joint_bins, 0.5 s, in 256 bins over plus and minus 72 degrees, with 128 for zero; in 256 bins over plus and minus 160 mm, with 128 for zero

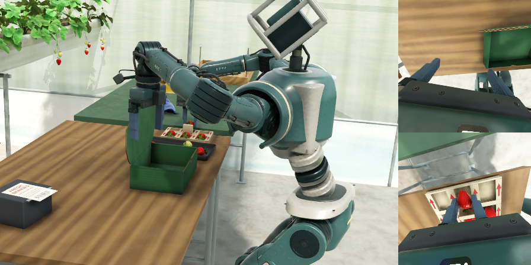R joints 103 45 -113 81 -78 78 104, 535 -293 46, -1 0 -100, -95 -32 1, 31. L joints 15 107 8 122 116 -100 33, 302 379 216, 0 0 -100, 0 -100 0, 110. Torso joints 315. Base. Camera -493 1601 643, 44 -85 -28, -88 -48 5

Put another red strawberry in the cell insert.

125 127 127 128 126 125 129 71 128 128 128 128 128 128 128 255 128 128 128 128
